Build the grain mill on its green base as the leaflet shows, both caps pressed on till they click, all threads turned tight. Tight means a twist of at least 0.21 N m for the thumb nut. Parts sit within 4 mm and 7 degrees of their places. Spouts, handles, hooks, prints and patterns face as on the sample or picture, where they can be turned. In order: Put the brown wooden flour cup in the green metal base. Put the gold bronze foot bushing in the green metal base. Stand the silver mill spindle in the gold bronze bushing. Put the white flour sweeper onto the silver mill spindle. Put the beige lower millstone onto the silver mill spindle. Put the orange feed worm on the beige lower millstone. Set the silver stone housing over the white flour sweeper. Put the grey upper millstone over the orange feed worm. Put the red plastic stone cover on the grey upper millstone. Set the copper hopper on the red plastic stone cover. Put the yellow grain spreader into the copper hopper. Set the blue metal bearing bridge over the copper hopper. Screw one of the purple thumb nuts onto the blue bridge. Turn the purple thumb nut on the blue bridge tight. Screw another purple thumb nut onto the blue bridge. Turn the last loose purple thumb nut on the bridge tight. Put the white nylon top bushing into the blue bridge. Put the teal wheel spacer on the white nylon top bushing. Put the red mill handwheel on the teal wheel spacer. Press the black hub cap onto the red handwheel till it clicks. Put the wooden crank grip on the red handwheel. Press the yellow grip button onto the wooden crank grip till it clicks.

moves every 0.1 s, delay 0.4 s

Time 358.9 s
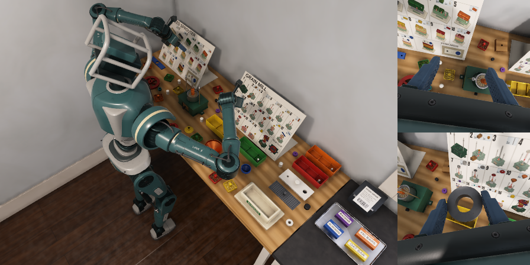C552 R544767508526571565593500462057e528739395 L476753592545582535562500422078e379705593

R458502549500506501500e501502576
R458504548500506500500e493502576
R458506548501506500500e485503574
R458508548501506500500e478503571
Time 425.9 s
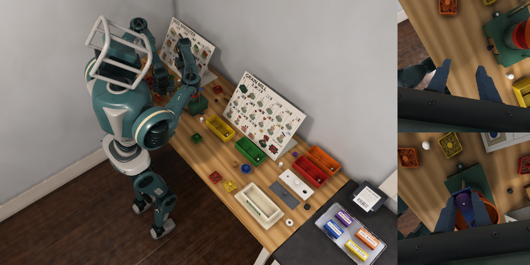C552 R483792577500600500593500536026e493737503 L456795540501595531600499500043e425722589

R499500499500556500500
R499500500500557500500e499505499
R499500500500557500500
R499500500501556500500
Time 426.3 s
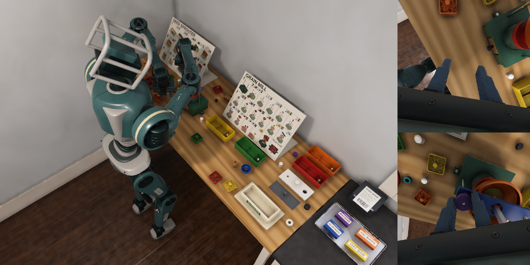C552 R483792577500600500591500458026e493738503 L456795540501595531600499500043e425722589

R499500500501556500500
R499500500500556500500
R499500500500557501500
R499500500501557501500
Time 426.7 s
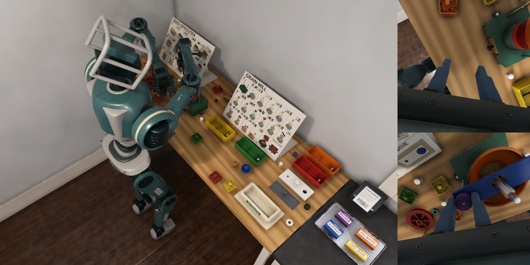C552 R483792577500600500532500405026e492739503 L456795540501595531600499500043e425722589

R499500500501556500500
R499500500500552500500
R499500500500534500500
R499500500500514500500
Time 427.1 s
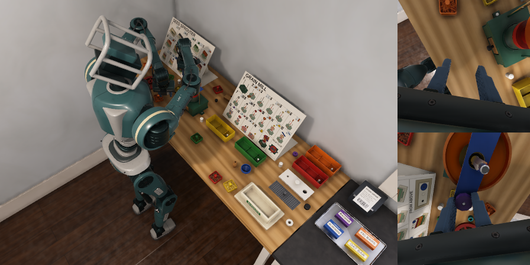C552 R483792577500600500454500411026e492739503 L456795540501595531600499500043e425722589

hold
hold
R499500500500477500510
R499500500500455500500
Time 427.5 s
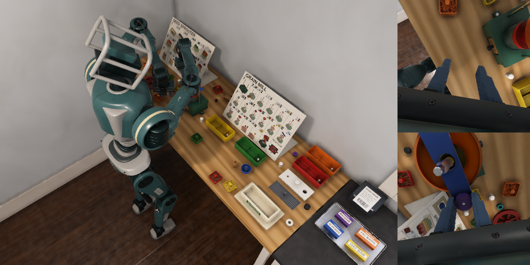C552 R483793577500600500412500453026e493739503 L456795540501595531600499500043e425722589

R499500500500444500500
R501500500500443500500
R501500500500443500500
R501500500500444500500
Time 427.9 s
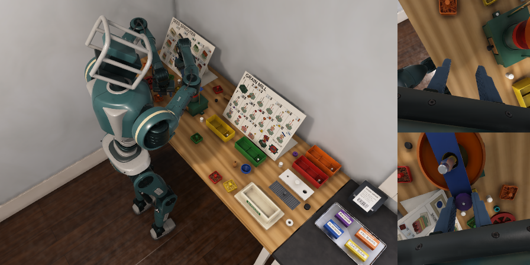C552 R482793577500600500429500429036e493739503 L456795540501595531600499500043e425722589

R501500500500444500500
R501500500500443500500
R500500500500443500500
R500500500500444500500
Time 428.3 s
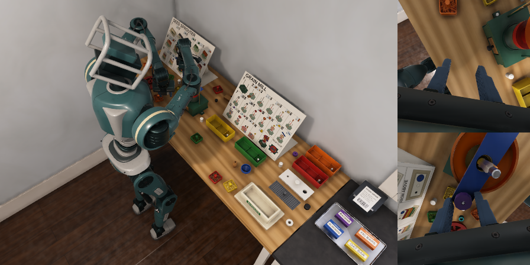C552 R483793577500600500493500400036e493739503 L456795540501595531600499500043e425722589

R500500500500444499500
R500500500500443499500
R500500500500443500500
R500500500499444500500
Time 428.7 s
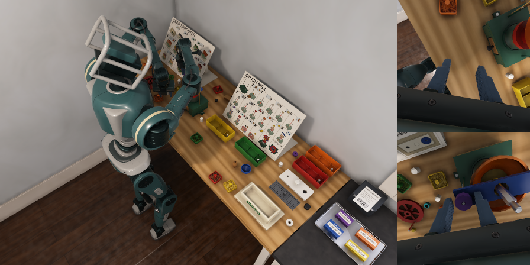C552 R483793577499600500567501426036e493738503 L456795540501595531600499500043e425722589

R501500500499444500500
R500500500500443500500
R500500500500443500500
R500500500500444500500
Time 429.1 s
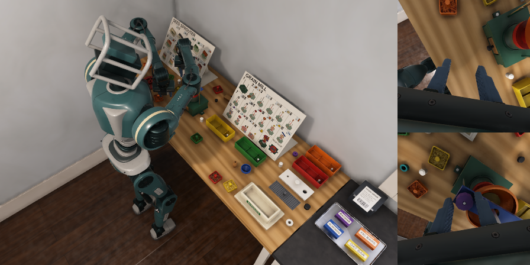C552 R483793577499600500600501497036e493738503 L456795540501595531600499500043e425722589

R500500500500444500500
R499500500500443500500
R500500500500443500500
R500500500500444500500
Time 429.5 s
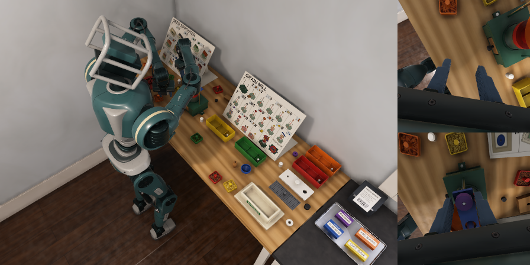C552 R483793577500600500564500577036e493738503 L456795540501595531600499500043e425722589

R500500500500444500500
R500500500499443500500
R500500500499443499500
R500500500500444500500
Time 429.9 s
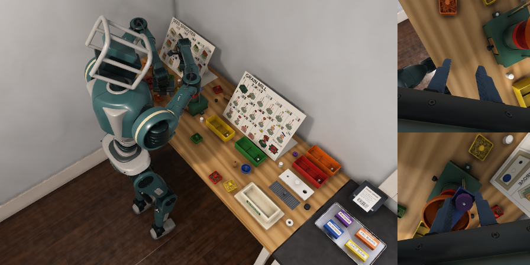C552 R483793577500600500489500599036e493737503 L456795540501595531600499500043e425722589

R500500500500444500500
R501500500500447500464
R500500500500466500500
R500500500500490500500
